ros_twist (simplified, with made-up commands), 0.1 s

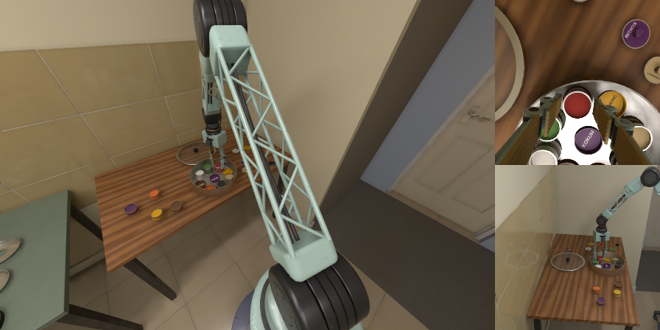R 824 -216 57, 0 0 -100, -95 -32 0, 62. Base. Camera 46 157 769, 59 -47 -65, -62 -78 0

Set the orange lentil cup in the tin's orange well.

twist: {linear: {x: -0.003, y: 0.001, z: 0.089}, angular: {x: 0.00, y: 0.00, z: 0.00}}
gripper: {position: 0.071}
cmd_vel: {linear: {x: 0.000, y: 0.000}, angular: {z: 0.00}}
